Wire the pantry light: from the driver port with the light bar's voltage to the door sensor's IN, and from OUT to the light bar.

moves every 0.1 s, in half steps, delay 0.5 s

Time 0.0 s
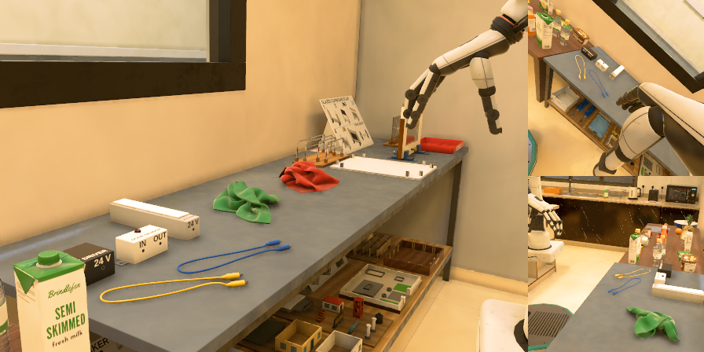C514 R598536509500600500408500538136t521485675i530648677m506649678r482650673l460647646e608460401

hold
Ri499500500m500498500
Ri497500500m500473498r500485502l500497502
Ri494500500m501437479r501441491l502469509
Ri493500499m502424446r502417458l509424494
Rm503448440r503433425l510416454
R498498499m502480460r502472437l506449436
Rr501496469l501488453
Rm500499492r501500493l500502480
Rm500500493r500500497l501500495
R501500498r500500498l501500497 B503502500
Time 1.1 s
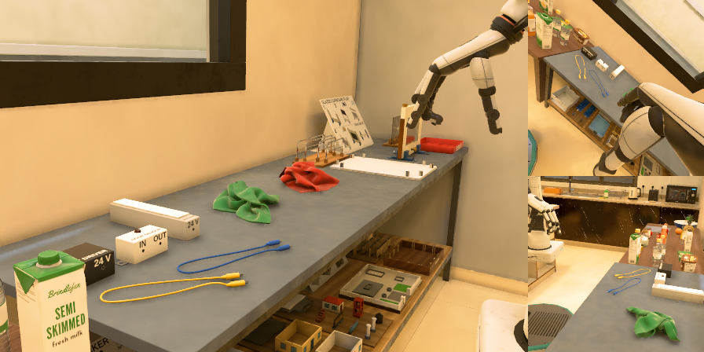C514 R599536509500600500408500538099t521484675i522644678m508566626r484561627l468567635e608460401

Rl501501498 B512506500
R496500498 B523511500
B534517500
B543522500
B550525499
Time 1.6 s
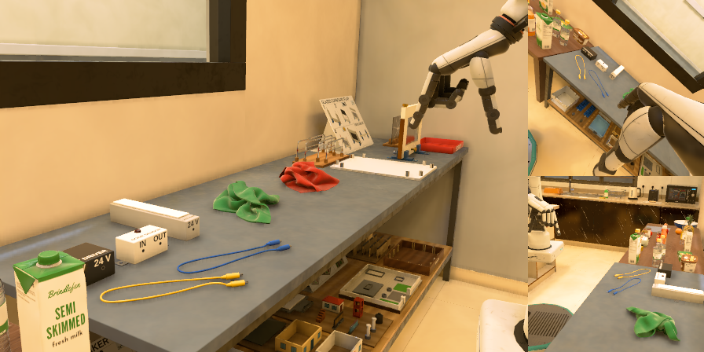C514 R598536509500600500408500538097t521484675i522643678m509562606r486557594l470554587e608460401

B554527499
B557529500
B556529500
B553527499
B548524499
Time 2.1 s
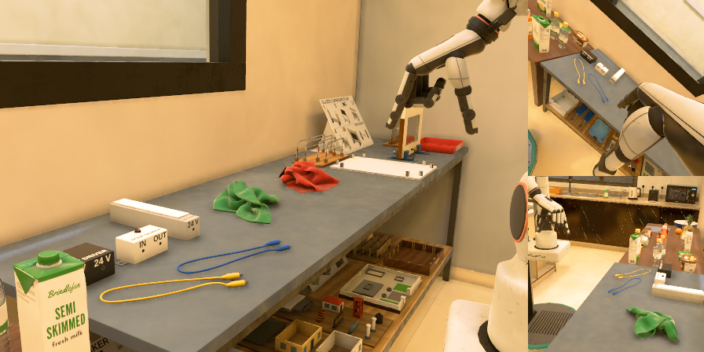C514 R580536507499600500408500538097t521484675i522643678m509562605r486557594l470555585e586460400

B541520500
B531516500
B520510500
hold
hold
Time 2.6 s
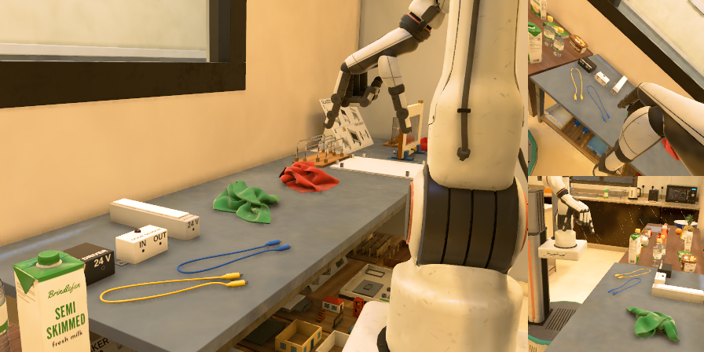C514 R544536505500600500408500538097t521484675i522643678m509562605r486557594l470555585e554460397

hold
hold
hold
R488508496500512500500t500505501i500497500
R479516496500524500500t500510501i500491500
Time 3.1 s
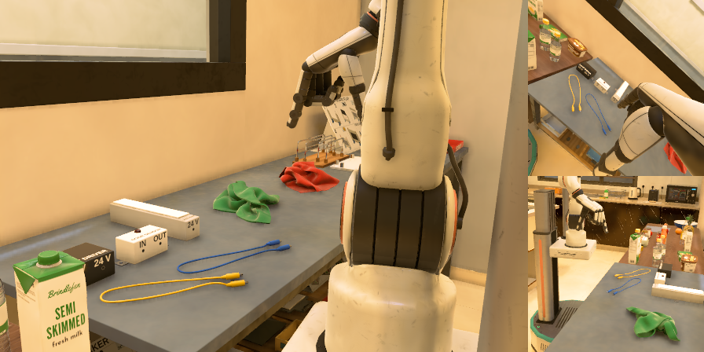C514 R534536504500600500408500538097t521484675i522643678m509562605r486557594l470555585e543460396

R470522494498536499500t500514501i500492499
R465524493498546499500t500513500i500494498
R465524493500552500500t500512500i500493499
R466524492502556501500t500512500i500488500
R471522492502554501500t500513500i500486500
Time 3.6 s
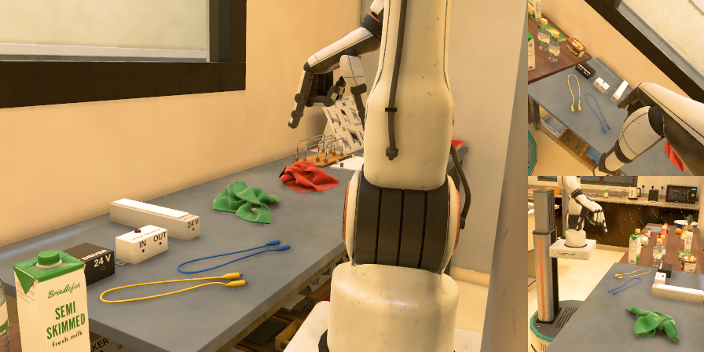C514 R532537504500600499410500544091t522488676i522638679m509562605r486557594l470555585e542460394

R472520493500552500500t500512500i500487498
R476518494500548500500t500509499i500487490
R478516495502544501500t500509493i501487482
R479516494502544501500t500510485i502489482
R480514494500542500500i502490490
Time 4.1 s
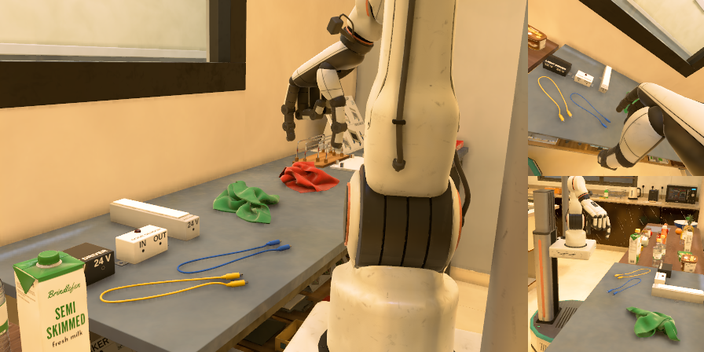C514 R524544502499600496439502579062t522509677i522623678m509562605r486557594l470555585e541460379

R480512494499542502500t500503491i501490497
R482514495499542502500t502506492i501495500
R482514495500540500500t502511493i500495500
R482514495500540500500t502511496i501495500
R481516493499546502500t501508499i500496500
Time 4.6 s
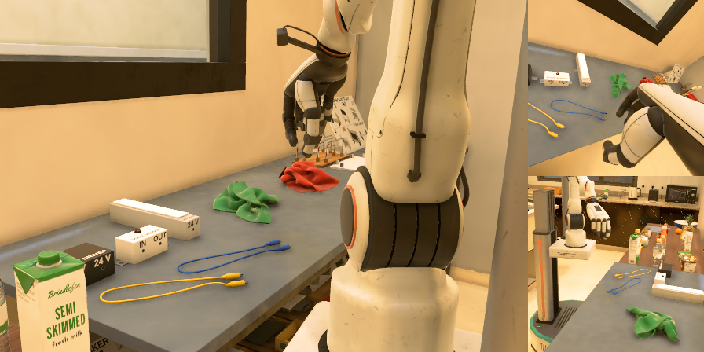C514 R518550500496600495483504598031t522528663i524598657m509562605r486557594l470555585e543461372

R479518492499550502500t500503500
R479516494499552502500
R480516494499552502500t500502500
R481518493499552502500t500499499
R480520490499554502500t501502498i501495498m500500499r500500499l500500498
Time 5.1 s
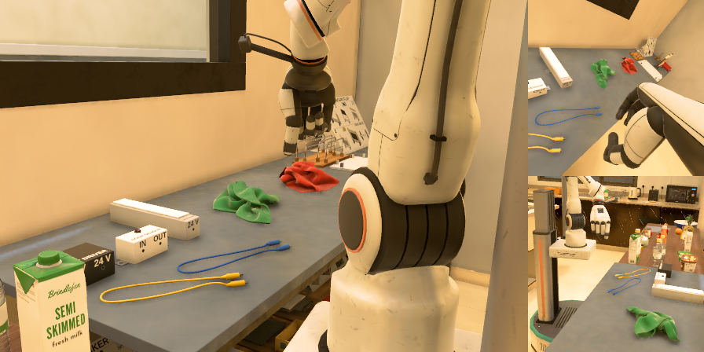C514 R513553499493600497519505598015t524540655i525590657m509562605r486557594l470555585e546461373

R478518491499554502500t500502500i500499500m500500501r500501500l500500499
R479520489499554502500t500504500i500497499m500500499r500500499l500500499
R480520490498552504500t500501501i500502501m500501501r500500501l500500501
R480520490498554504500i500501500
R480520490496552503500
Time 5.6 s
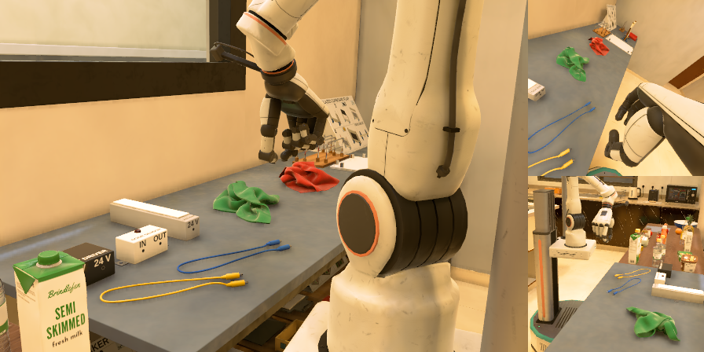C514 R508558497490599502563505577012t524542654i525589657m509562605r486557594l470555585e544460383

R478520486498554504500
R480520487498554504500
R480520486499554502500
R478520486499552502500
R478520486501552503500
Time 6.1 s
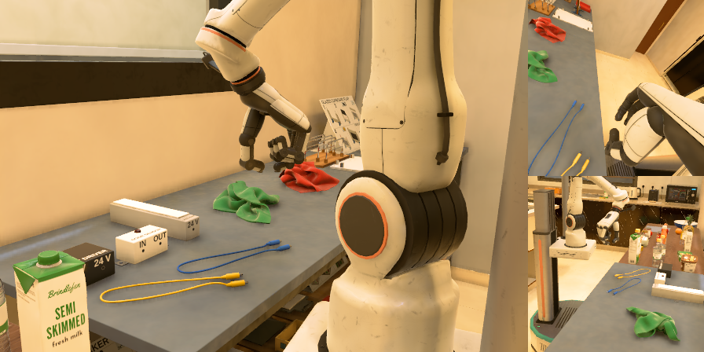C514 R502563495490599509595507531009t524545655i525589657m509562605r486557594l469555585e535460396

R478522486501554503500
R479522485501554503500
R477522484501552503500
R475522483501552503500
R475524483501554503500
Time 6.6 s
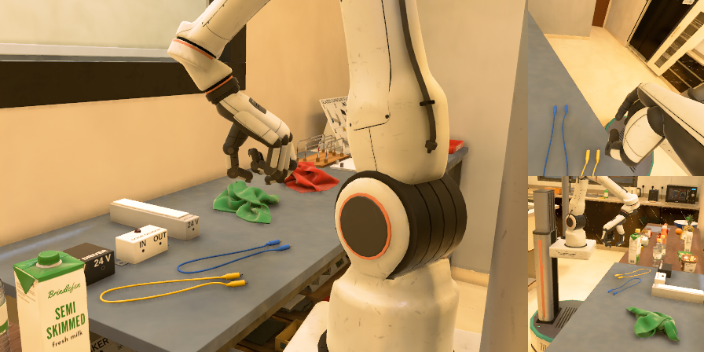C514 R497568492494599514599508486010t524545655i525589657m509562605r486557594l469555585e525463408

R473526482501554503500
R472526481503550504500
R472526481503546504500
R475524483501538503500
R482518486500528504500
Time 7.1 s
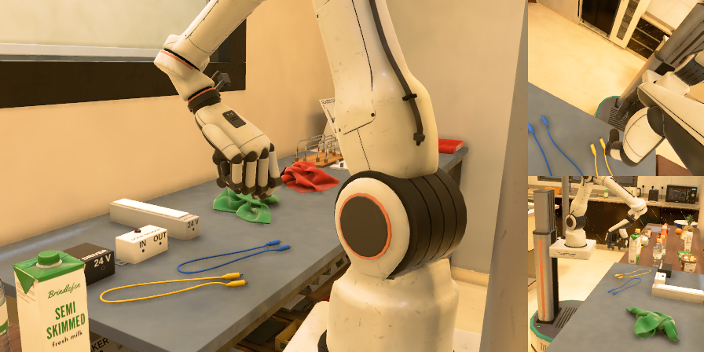C514 R491574488502598519579510440010t524545655i525589657m509562605r486557594l469555585e518468418

R490508493
R499500497498502504500
hold
hold
hold
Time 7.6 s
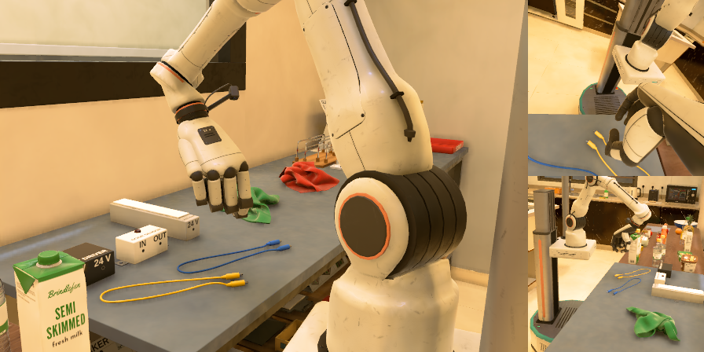C514 R484582483510598519545512411010t524545655i525589657m509562605r486557594l469555585e514472424

hold
R502498496
hold
hold
hold
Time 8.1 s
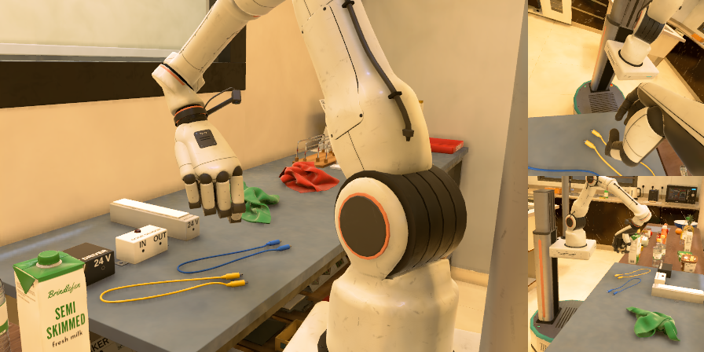C514 R483582483509598518544512411010t524545655i525589657m509562605r486557594l469555585e514472424

R501504498
R503514499e500516500
R503530499e501532498
R501542498e500542500
R500550500e496544503
R501546498e499542502
R501542498e500540500
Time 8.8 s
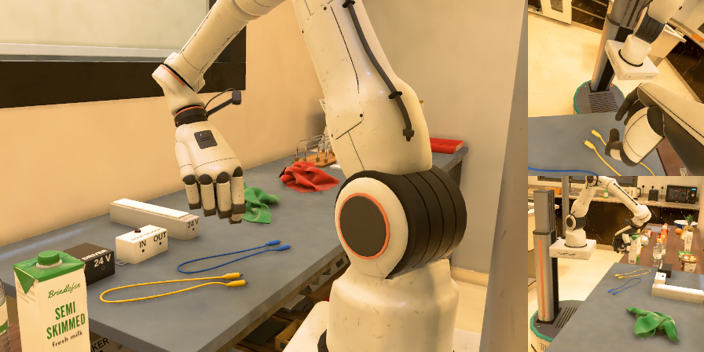C514 R484584483509598518544512411010t524545655i525589657m509562605r486557594l469555585e514473424

R501536498e501538498
R503536499e501540498
R503538499e501542498
R501540498e500542500
R500542500e500542500
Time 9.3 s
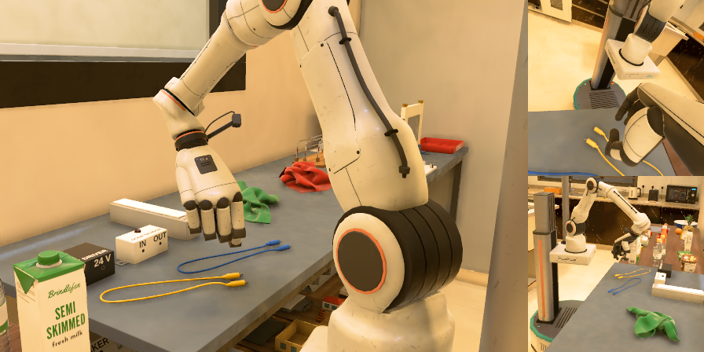C514 R484596483509598518544512411010t524545655i525589657m509562605r486557594l469555585e514484424

R500540500e500540500
R501534498e501538498
R501524498e503536495
R501512498e503522495
hold
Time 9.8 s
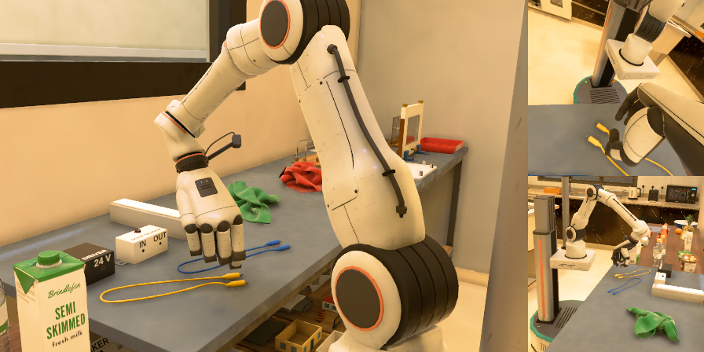C514 R484607483509598518544512411010t524545655i525589657m509562605r486557594l469555585e514496424

hold
hold
hold
R514508507
R525518513500498500500
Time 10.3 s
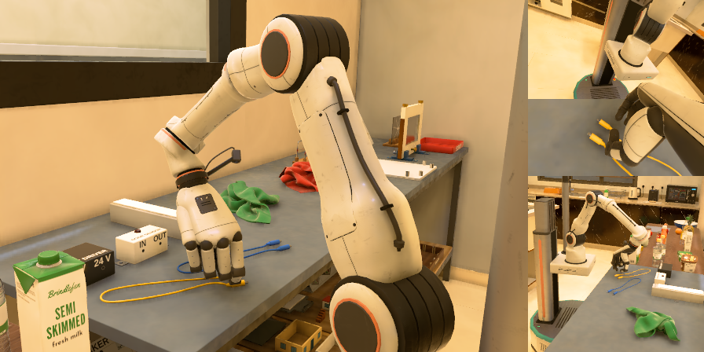C514 R484613483509598518544512411010t524545655i525589657m509562605r486557594l469555585e515503424

R521528511
R510528503
R504524500
R503516499
R503508499
Rt500504501i500496501
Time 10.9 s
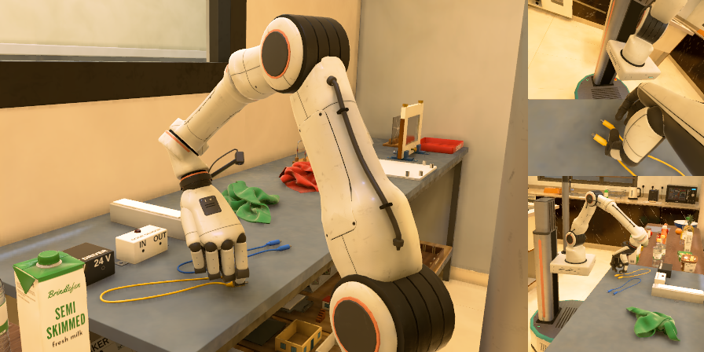C514 R487616485509598518544512411010t524545655i525589657m509562605r486557594l469555585e515504426

R502506501500500500500i500496501
Rt500504501i500496501
R500506500t500503500i500496501
Ri500496501
Rt500503500i501496501
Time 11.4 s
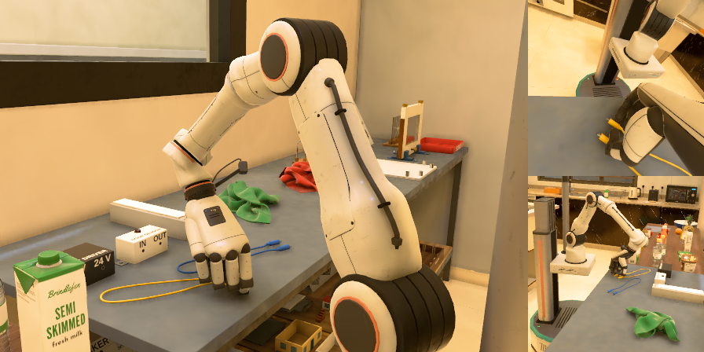C514 R487620485509598518544513411007t524546654i525587656m509562605r486557594l469555585e514504426

Rt500503500i500501501
Rt500501499i500499499m500500499r500500499l501500499
Rt500501498i500498499m500500497r500501496l501500497
Rt500502498i500496499m500499495r500500496l501500496
R502498501i500497500m500500495r500500496
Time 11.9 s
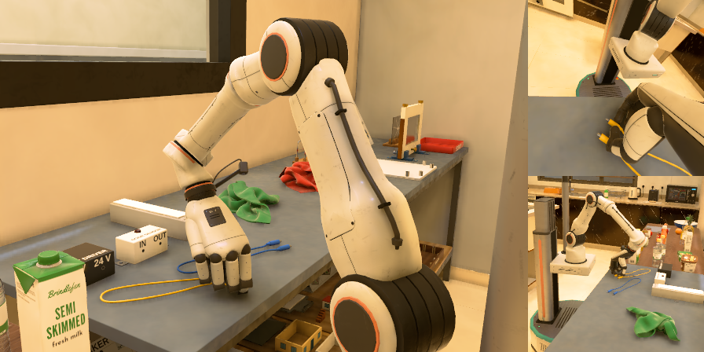C514 R487620485509598518544513411000t525551654i526581656m509562605r486557594l469555585e514504426

R500486500t500502500m500500496r500501497l500501497
R500474500
R501462498t501504499i501497499m500500498r500501498l500501498
R501468498t501505498i501496498m500500498r500501497l501501498
R501484498i501495498m500500497l501501498
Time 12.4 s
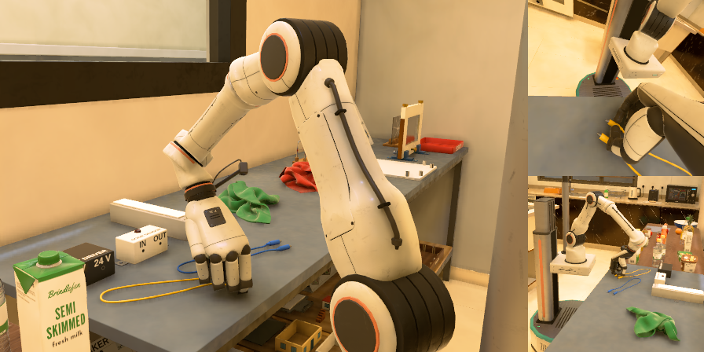C514 R487620485509598518544513411000t525552653i526579655m509562601r486557590l470556582e514504426

Rt501506498m500500497r500501497l500501498
Rm500501496r499501497l500501497
Rt500504499i500497498m500501496r499501496l500501497
R495492497500496500500m500501497
R486482497500486500500r500501498
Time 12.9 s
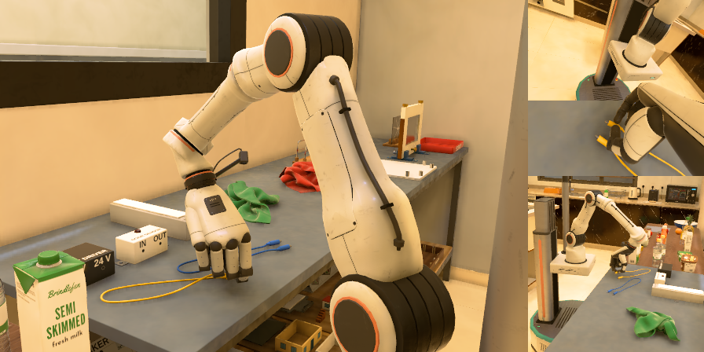C514 R487613485509598518544513411000t525553654i526579656m509562597r486559586l470557578e516502424

R473474495499474497500m500500499
R460474495499464497500i501496498r500501499l500500499
R452482493499456497500t501505498i501495498m500500499r500501499
R450488492497450496500i501494497
R452494493497450496500t501506497i501493496m500501499r500501499l501500499
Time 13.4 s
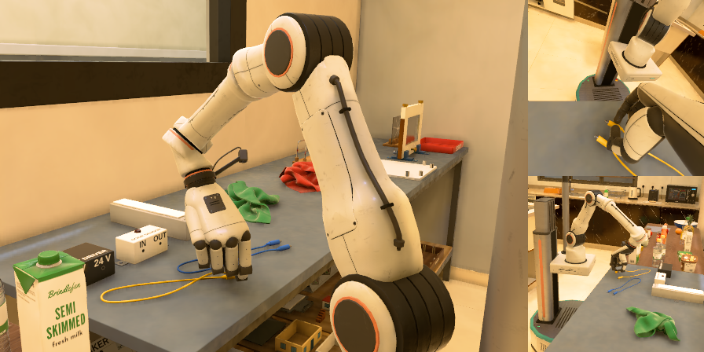C514 R486612485508598518547512412000t524553654i526579656m509563591r485560582l469559574e515502423

R454498494499450497500t501507497i501492496
R456498493499448497500t501508496m500500499
R458498494499448497500
R460498495499448497500t501509496i502491495
R458500494501448498500
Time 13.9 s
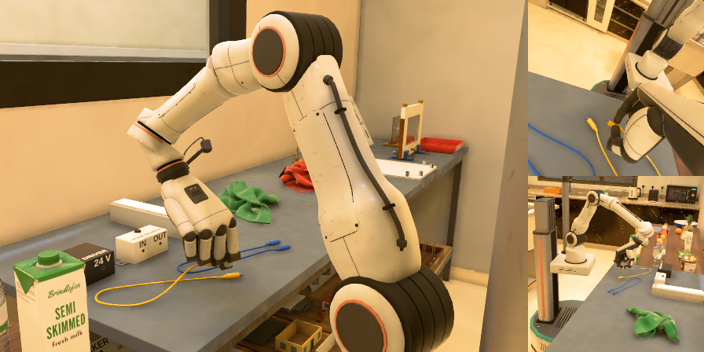C514 R475607484503598519577509437000t525553654i526579656m509564590r486561580l469559573e510503420

R460498495501448498500
R461498493501448498500
R461498493501448498500
R460498495502448496500
R457498496501448498500
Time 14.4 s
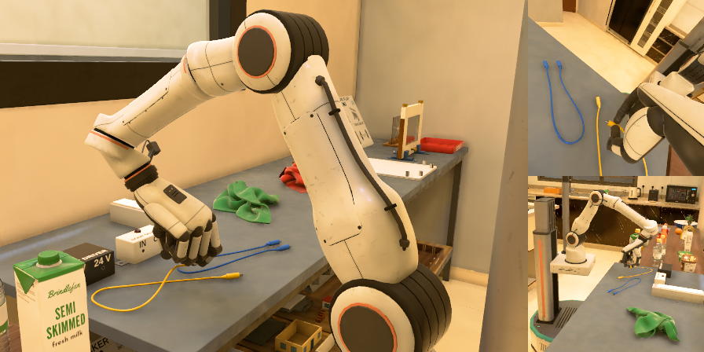C514 R462607482497599517598506482000t525553654i526578656m509564589r486561580l469559572e506502414

R455500495503448499500
R454502497503448499500
R453504501503448499500
R452508507503450499500
R451514513503452499500
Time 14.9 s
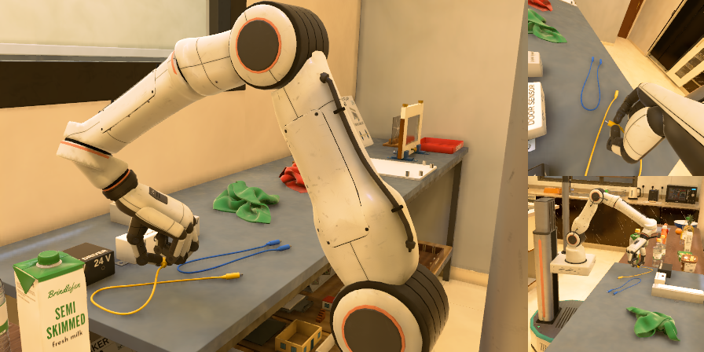C514 R450608481492599514595503531000t525553655i526578656m509564589r486561580l469559572e506500408

R458520517502460501500
R466522519502470501500
R476516517503482504500
R486506511
R495500506501500503500
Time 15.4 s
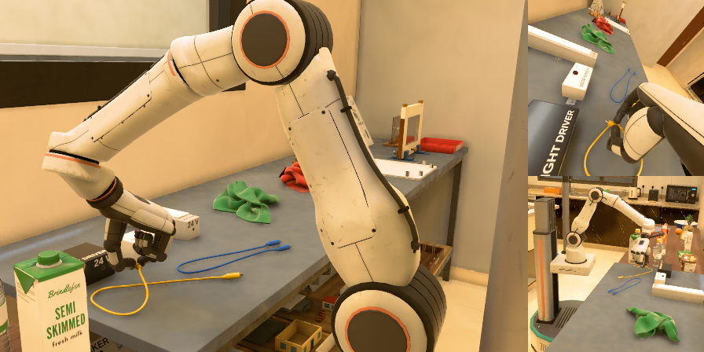C514 R437610481489599510569500572000t525553655i526578656m509564589r486561580l469559572e506500405

Rt501507497i501492496r499500499
Rt501505498i501495497
Rt501504499i501496498
Rm500500501
Rr500500501l500500501
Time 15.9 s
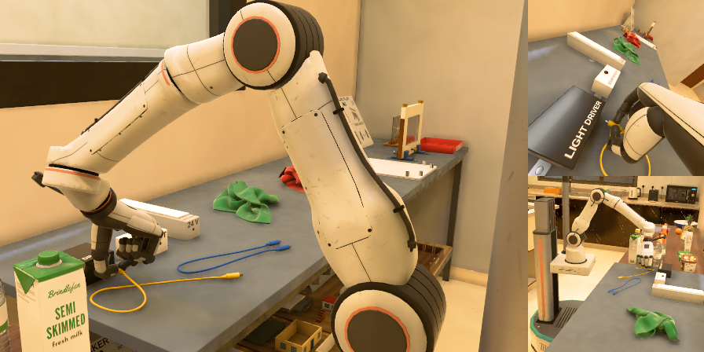C514 R429614485487599509554500584000t525553655i526578656m509564589r486561580l469559572e504501407

hold
hold
R502496501
hold
R503498499
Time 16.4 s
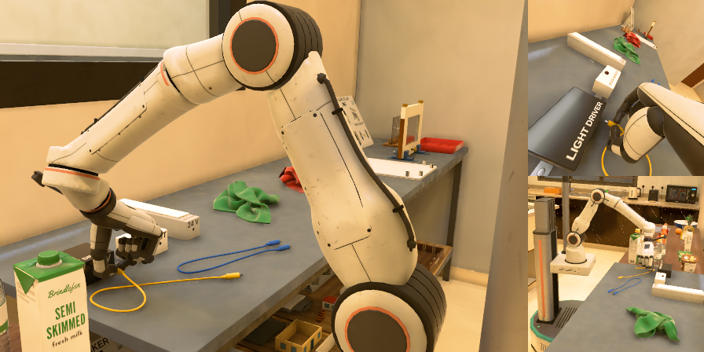C514 R428614485487599509554500584000t525553655i527579657m509564589r485561579l469559572e504501407

hold
R502498501
R495500504504498506500
R490504506506494510500
R491504504i500495497l501500500
R494500504t501505498r500500499
R495498504l501500499
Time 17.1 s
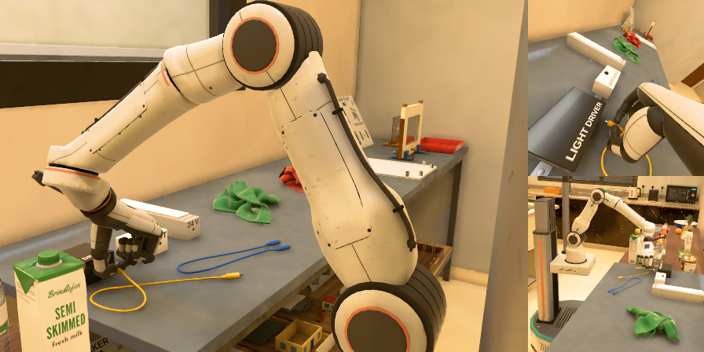C514 R429614485486599509554500584000t525553655i527579657m509564590r485561580l468559573e504501407

R496498503t501504498i501496498
R496498503t500504498l501500500
hold
R500498500
hold
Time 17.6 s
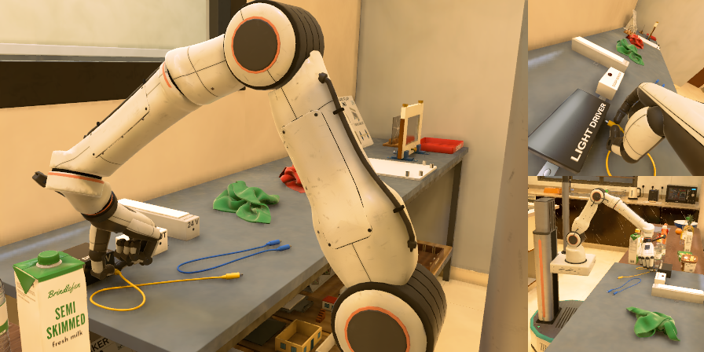C514 R426615486482598511552500585000t525553655i526579657m509564590r486561580l469559573e504501407

hold
Rt501506497i501493496m500500501r500500501l501500501
R499498502t501509496i501491495
Rm500500499r500501500
R497498501501502503500t502510495i502490494r500501499l500500499
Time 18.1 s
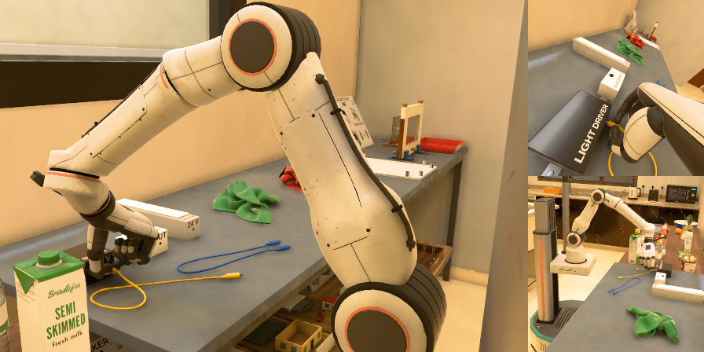C514 R425614487482598511552500585000t525553655i526579657m509564590r486561580l469559573e504501407

R496498503t502512494i502488493
R494498504500502500500t503514493i503486492
R490498506t503516492i503484491
R488498505500504500500t504518491i504483489
R487498507t504520490i504481488
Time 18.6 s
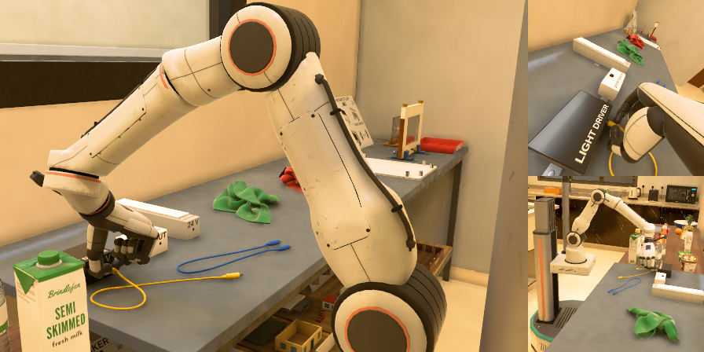C514 R425614487481598511552500585000t525553655i526579657m509564589r486561581l469559573e503502407

R485498508500504500500r499500499
R487498509t505519490
hold
hold
R500496500500494500500t505517491i503482489
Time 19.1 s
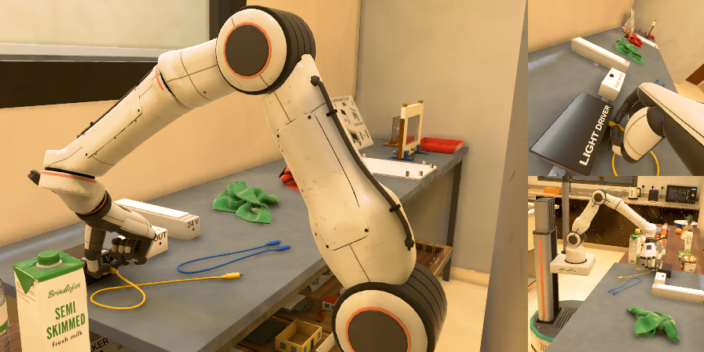C514 R423615488482598512555500584000t523554654i526579657m509564589r486561580l469559572e501503408

R505496498500490500500t505515493i503484491
R507496499t504513494i502486492
Rt502512494i499487492
Rt502511495
Rt503509496i500490494
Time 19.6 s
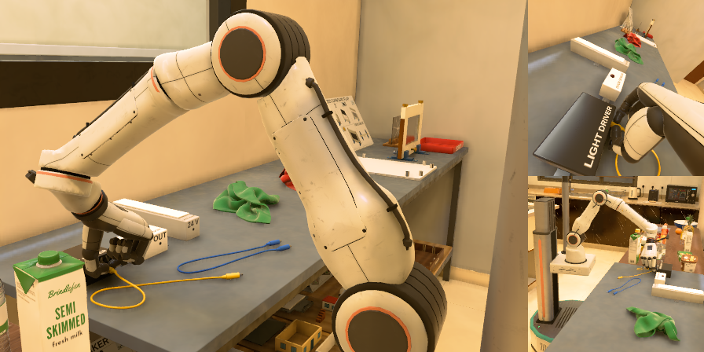C514 R423615488482598511554500584000t524554655i528578657m509564589r485561579l468559572e501503408

Rt503505498i501495497m500501499r500501499l500501499
Rt503504498i501496497
R505498498t502504498l501500500
Rm500499501
Rr500499501
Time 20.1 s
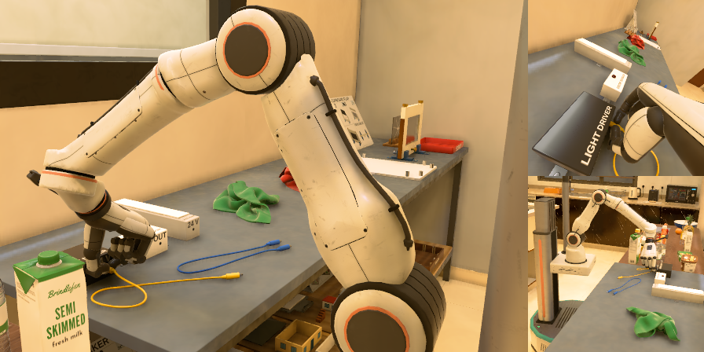C514 R423614488482598511552500585000t524553655i526578657m509564589r485561579l468559572e502502408

Rl501500501
hold
hold
Rt500502499i500498499
Rt500499500i500501500l500500499
hold
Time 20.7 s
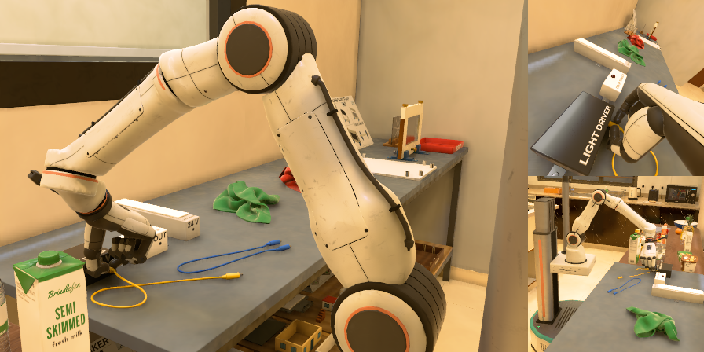C514 R423614488482598511552500585000t526553655i526578657m509564589r486561580l469559572e502502408

R500498500t500498500i500502500
Rt500497500i500503500
Rt500495500i499506500m500500502r500500501l501499502
Rt499494500i499508500m500499508r500499502l502497504
Rt499496499m500497510r500497509l501499506
Rm499498510r500498505l501497506
Rm499500507l501499507
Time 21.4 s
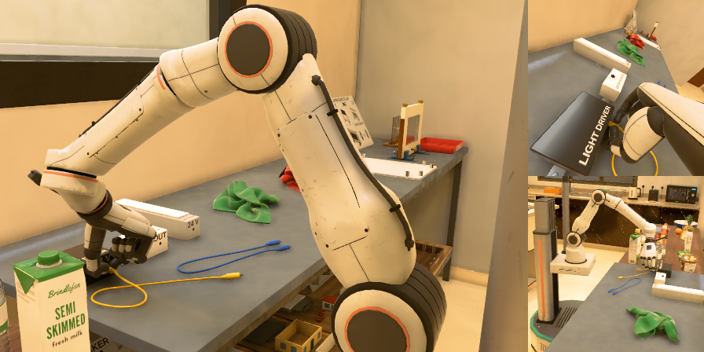C514 R423614488482598511552500585001t526550655i526581657m509564589r486561580l468559572e502502408

Rm500500503r500498505l501499506
R503496499m500501503
R505484498
R509466496r500501502
R519446494500508500500m500500501r500501502l500500501
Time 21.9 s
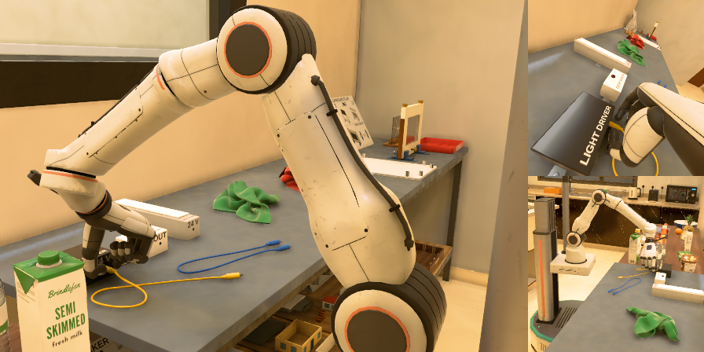C514 R423614488482598511552500585009t525545654i525589657m509561602r486558587l469555580e502502408

R529436492500520500500
R540450496498534499500
R551470501498546499500
R555488503496552498500l501500500
R554496505496554498500
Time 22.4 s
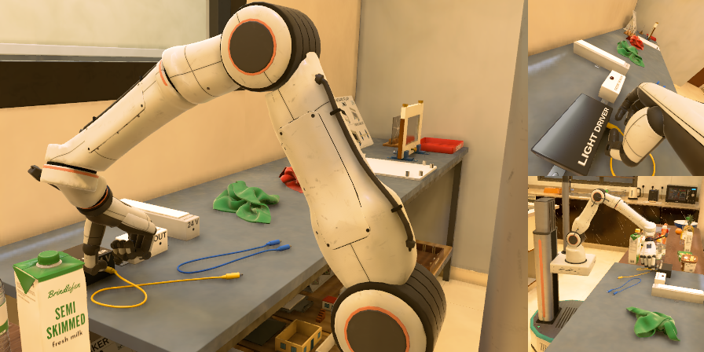C514 R425610487482598511553500585010t525544654i525589657m509562605r486557592l470556584e506500406

R549502505496554498500
R546504506496554498500
R545504505498554499500
R543502504498552499500
R542502506496552498500
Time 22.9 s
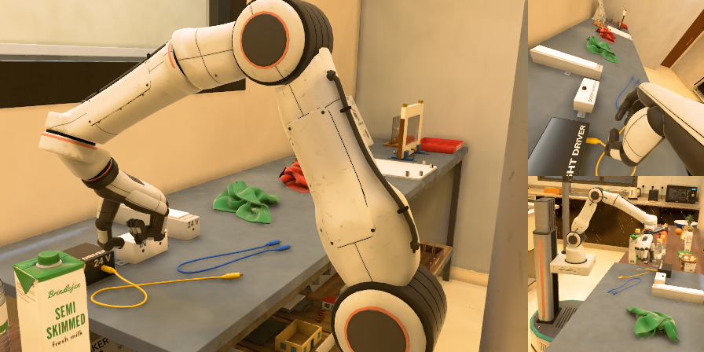C514 R437600487487598516581501559009t525544654i525589657m509562605r486557593l470556585e506500407

R542504506496554498500
R542504506496554500500
R543502504497554501500
R545502505497552501500
R544502507497552501500
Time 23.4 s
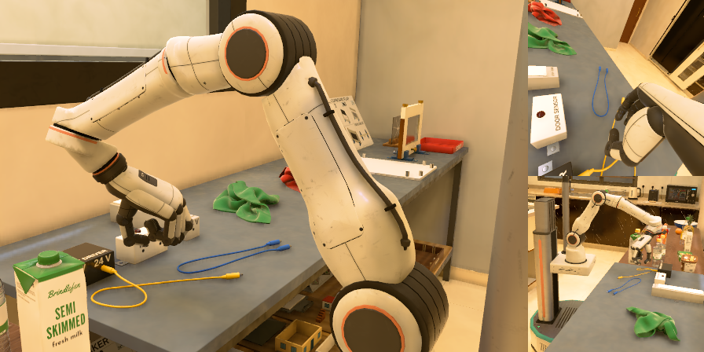C514 R449600489496598519599502514009t525545654i525589657m509562605r486557593l470556585e501505414

R544504507497552501500
R546504506497552501500
R551504506497552501500
R553506507497552501500
R553516507499550502500
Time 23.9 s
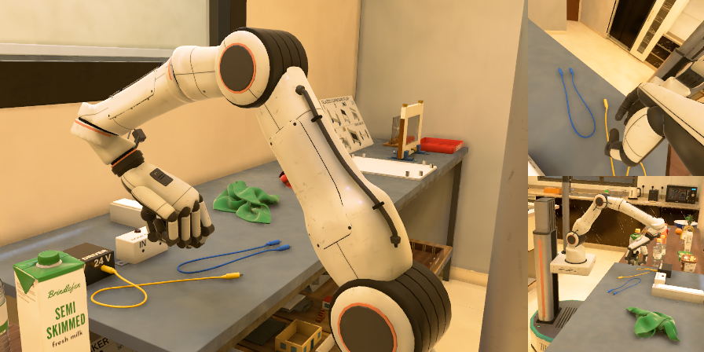C514 R461601491504598517593502464009t525545654i525589657m509562605r486557593l470556585e501509423

R548526507499546502500
R534538504499536502500
R513544500499522502500
R502532496500510500500
R501512498
